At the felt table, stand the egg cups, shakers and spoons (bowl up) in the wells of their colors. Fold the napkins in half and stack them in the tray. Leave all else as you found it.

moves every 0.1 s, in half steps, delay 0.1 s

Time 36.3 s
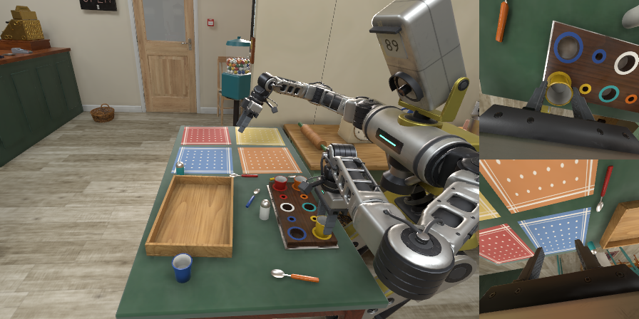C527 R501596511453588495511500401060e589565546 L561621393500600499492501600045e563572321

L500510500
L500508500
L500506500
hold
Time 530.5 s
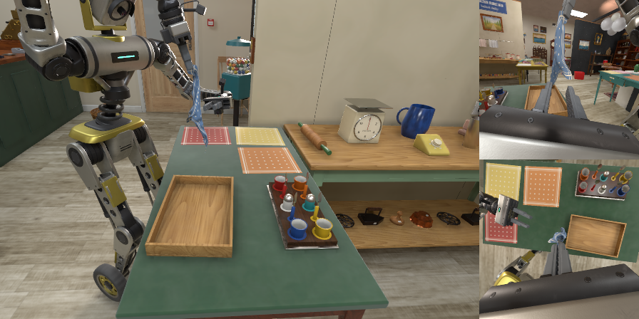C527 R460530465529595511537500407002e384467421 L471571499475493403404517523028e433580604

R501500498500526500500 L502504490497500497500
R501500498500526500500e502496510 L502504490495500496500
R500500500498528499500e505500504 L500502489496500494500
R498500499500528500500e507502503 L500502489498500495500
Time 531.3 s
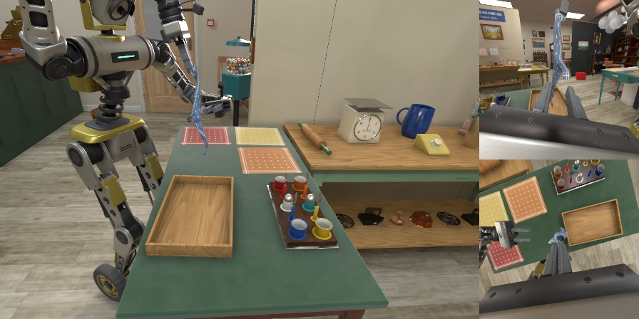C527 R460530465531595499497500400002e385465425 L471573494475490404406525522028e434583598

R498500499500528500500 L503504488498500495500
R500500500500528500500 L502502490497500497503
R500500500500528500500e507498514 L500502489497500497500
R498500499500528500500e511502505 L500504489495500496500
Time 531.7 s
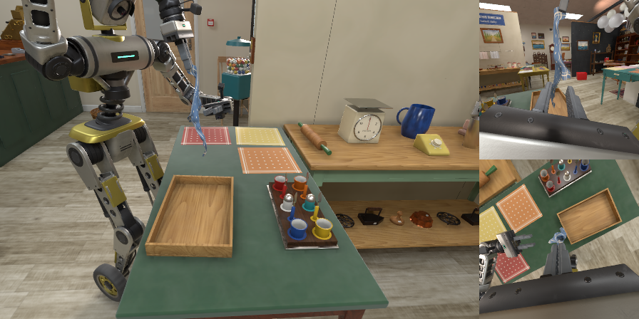C527 R460531465530595492476500403002e386464427 L471573492474489404406528522031e435585596

R498500499500528500500 L503504488495500496500
R498500499500526500500 L502504490497500497500
R497500501500524500500e509500510 L501504492498500495500
R498500499500520500500e513508499 L501502492
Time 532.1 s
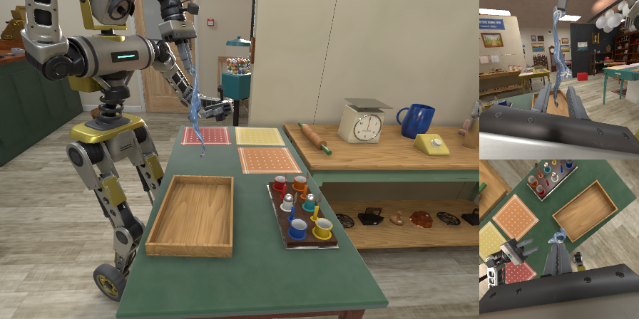C527 R459530465528595486457500410002e387464430 L472574490474487404407531521031e435587593

R501500498500516500500 L501500494499500497500
R500500500500512500500 L500500496
hold
hold
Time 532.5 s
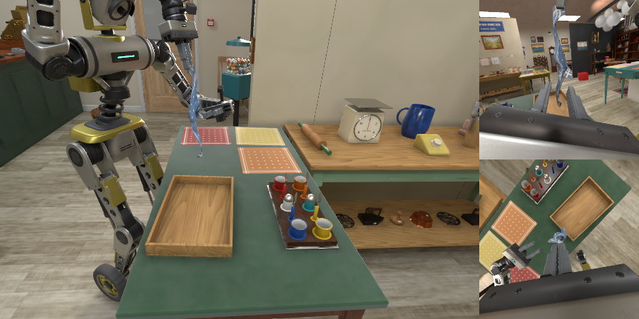C527 R459530465526595484448500415002e389464430 L472574488473487405408533521031e435588591

hold
hold
hold
hold
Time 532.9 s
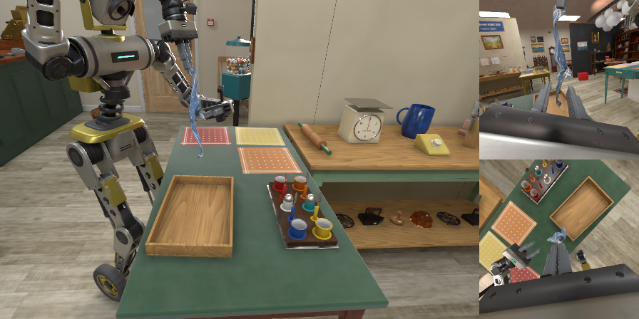C527 R459531465526595484448500415002e389464431 L472574488473487405408533521031e435588591

hold
hold
hold
hold
hold
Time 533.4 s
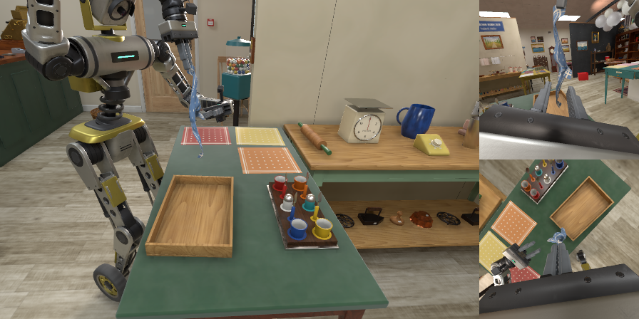C527 R459531465526595484448500415002e389464431 L472574488473487405408533521031e435588591

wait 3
L499500493500500500497
L496498485
L493496475
L491494470500500500496
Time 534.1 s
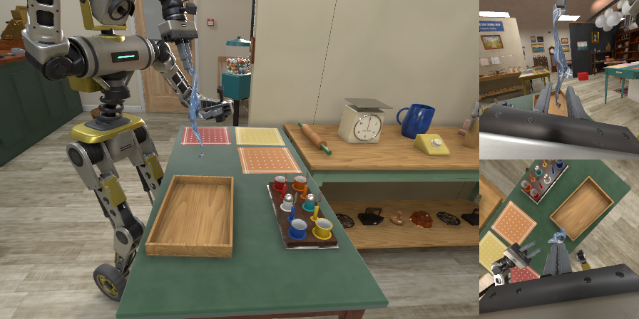C527 R459531465526595484448500415002e389464431 L471574487473487405408533521028e436588591

L490492467
L491494466500498500497e511504485
L491494466e511502485
L490494467500500500500
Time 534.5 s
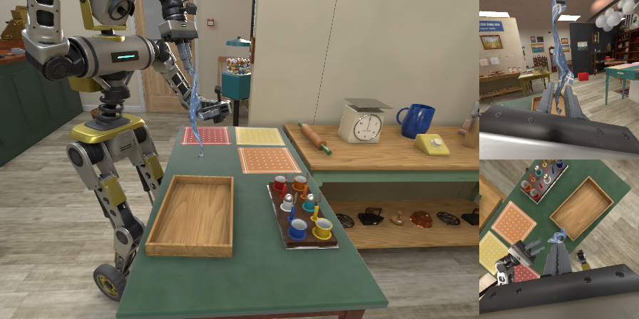C527 R459531465526595484448500415002e389464431 L470573480474487404408533521021e437589587

L490494472
L493496475
L495496481
L497498488500500500497
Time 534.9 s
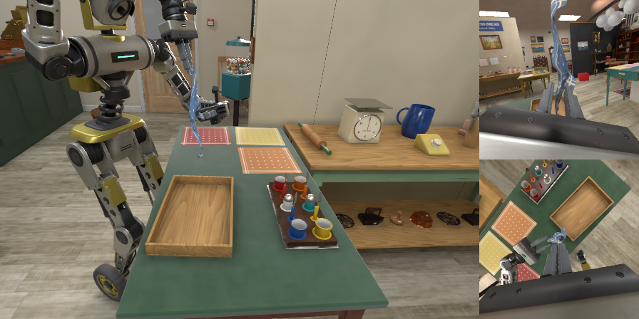C527 R459531465526595484448500415002e389464431 L468572474474487404408533521021e439590583

L498500495
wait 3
L500500500
hold
hold
L498498495
L497498492500500500482
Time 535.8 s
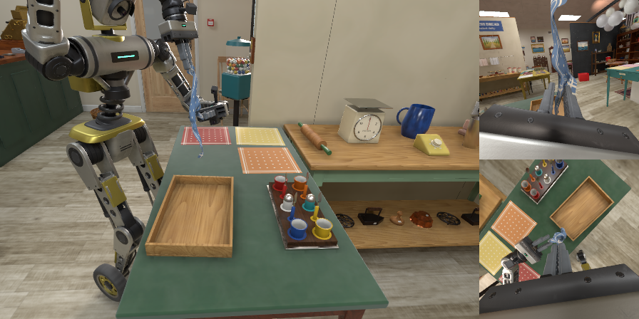C527 R459531465526595484448500415002e389464431 L467572472474487404408533521018e439591582

L499498493
hold
hold
hold
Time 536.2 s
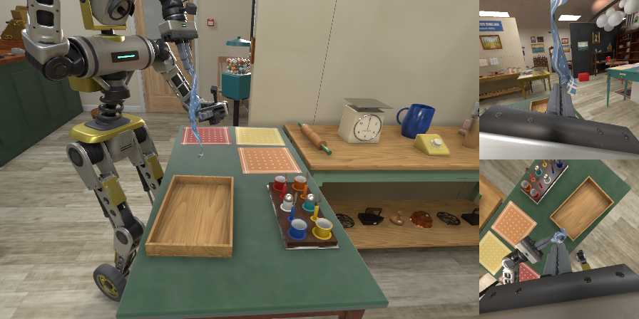C527 R459531465526595484448500415002e389464431 L467571471474487404408533521002e440591581

hold
hold
hold
hold
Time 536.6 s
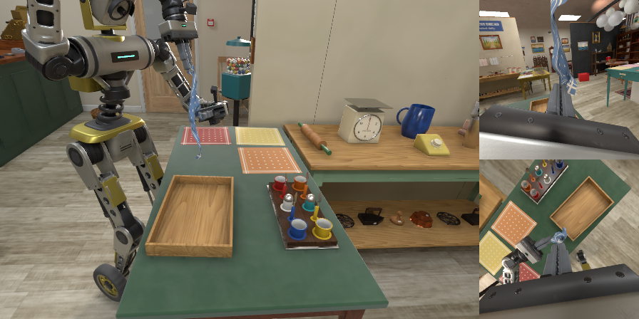C527 R459531465526595484448500415002e389464431 L467571471474487404408533521002e440591581

L500502500
R500498500
hold
hold
hold
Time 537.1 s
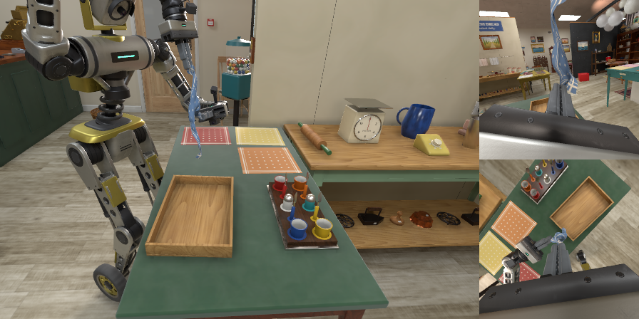C527 R459530465526595484448500415002e389464431 L467572471474487404408533521002e440591581

hold
hold
hold
R498496499 L502504501
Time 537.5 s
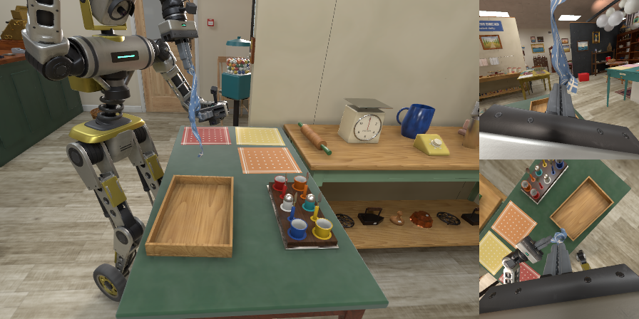C527 R459530465526595484448500415002e389464431 L467572471474487404408533521002e440591581

R498492499 L502508501
R498490499 L501510503
R499488497 L501512503
R497488497 L502512501
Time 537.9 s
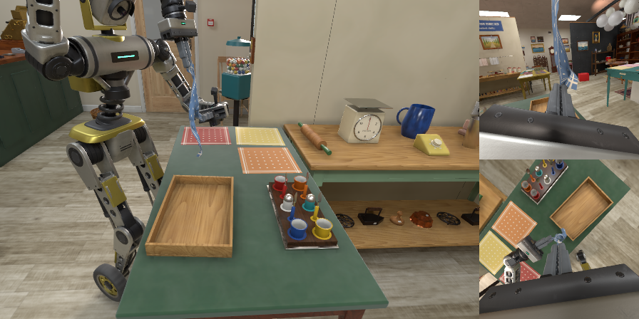C527 R459529465526595484448500415002e388464430 L467573471474487404408533521002e439591581

R496488498 L502512501
R498490499 L503512503
R498488499 L503512503
R499488497 L504512502
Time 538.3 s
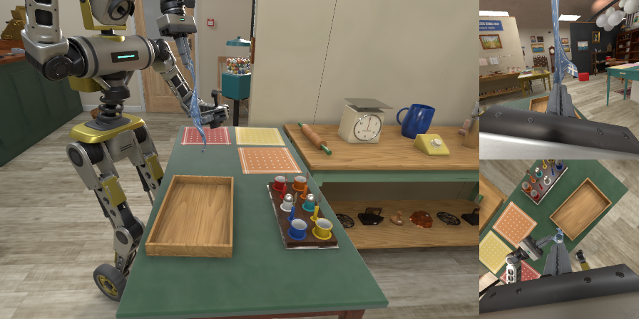C527 R458527464526595484448500415002e387464430 L468575471474486405408533521002e438592581

R499488497 L502510501
L502508501
hold
hold
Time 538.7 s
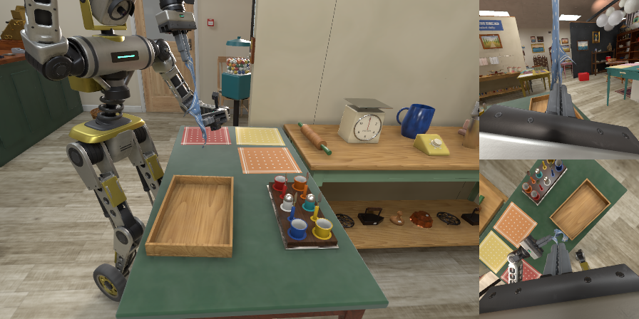C527 R458524464526595484448500415002e386464430 L468577472474486405408533521002e437592580

hold
hold
hold
hold
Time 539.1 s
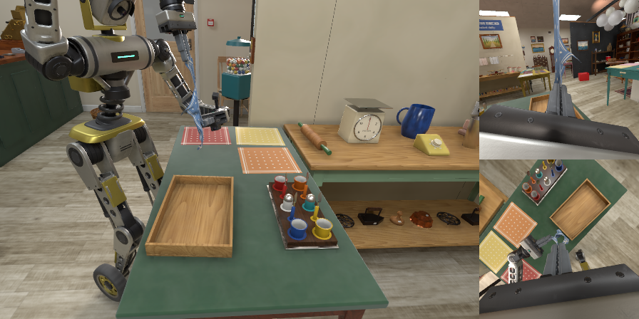C527 R458524464526595484448500415002e386464430 L468578472474486405408533521002e437592580

R498498499
hold
hold
hold
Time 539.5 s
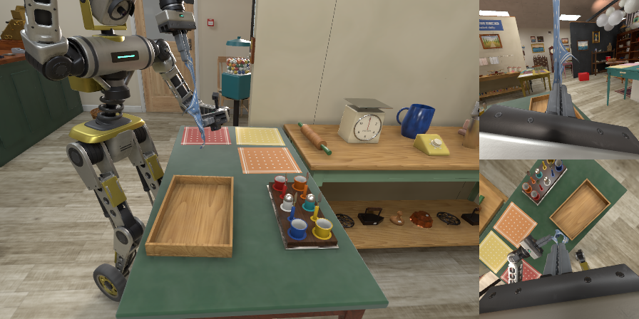C527 R458524464526595484448500415002e386464430 L468578472474486405408533521002e437592580

hold
hold
hold
hold
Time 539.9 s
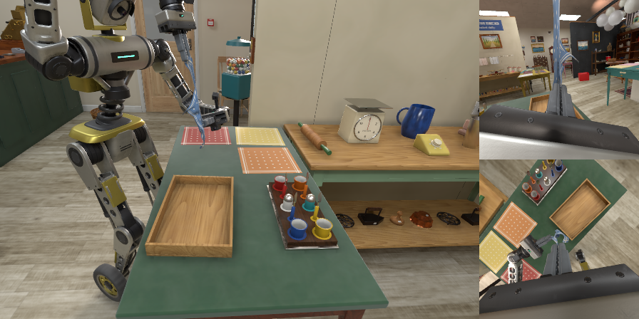C527 R458524464526595484448500415002e386464430 L468578472474486405408533521002e437592580

hold
hold
hold
hold
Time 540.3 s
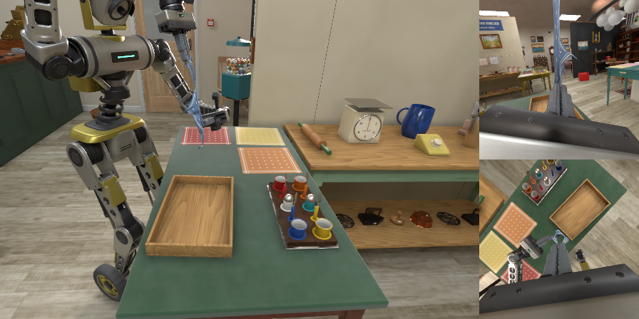C527 R458524464526595484448500415002e386464430 L468578472474486405408533521002e437592580

hold
hold
hold
R500496500 L500504500
R498492499 L502508501
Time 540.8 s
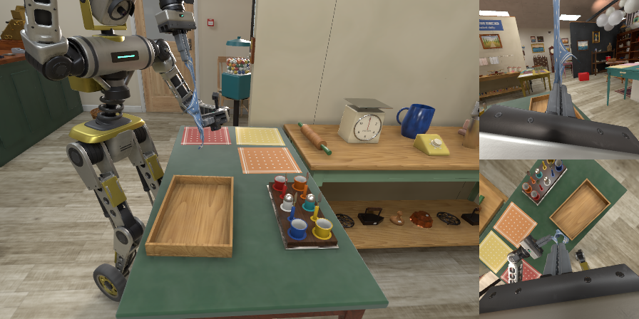C527 R458524464526595484448500415002e386464430 L468578472474486405408533521002e437592580

R498492499
hold
L500502500
hold
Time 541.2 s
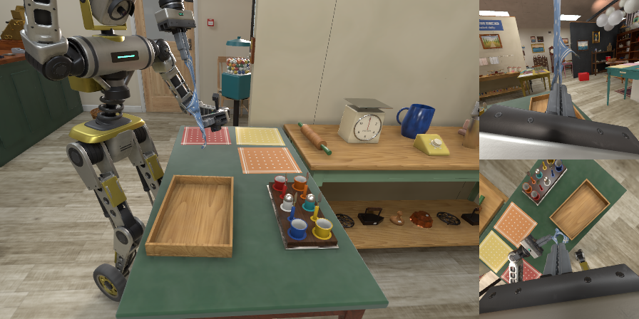C527 R458523464526595484448500415002e386463430 L468578472474486405408533521002e437592580

hold
hold
hold
hold
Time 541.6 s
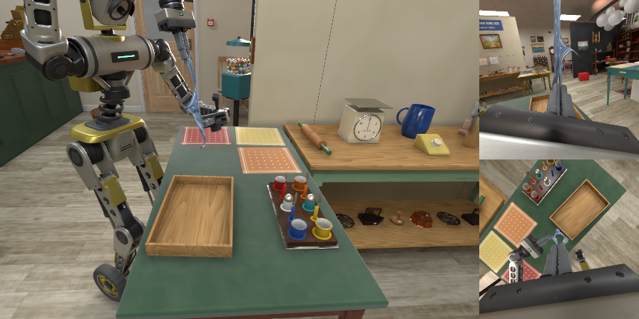C527 R458523464526595484448500415002e386463430 L468579472474486405408533521002e437592580

L499500502
R499500497498498499500 L500498504503500499500
R499502493499494497500 L503498508504500500500
R498502490502492496500 L503496508506498501500
